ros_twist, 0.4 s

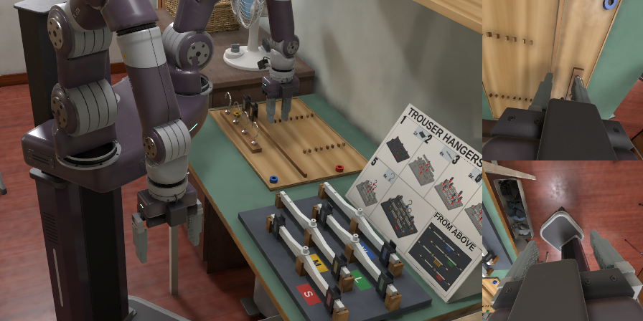R 310 -278 211, 0 0 -100, -52 -85 0, 94. L 213 441 128, 1 -1 -100, -63 -78 0, 36. Base. Camera 780 -980 931, -36 76 -53, 89 46 6

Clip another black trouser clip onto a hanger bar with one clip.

right_twist: {linear: {x: -0.001, y: 0.001, z: 0.000}, angular: {x: 0.00, y: 0.00, z: 0.00}}
right_gripper: {position: 0.094}
left_twist: {linear: {x: -0.167, y: 0.171, z: -0.020}, angular: {x: 0.00, y: 0.00, z: 0.00}}
left_gripper: {position: 0.036}
cmd_vel: {linear: {x: 0.000, y: 0.000}, angular: {z: 0.000}}
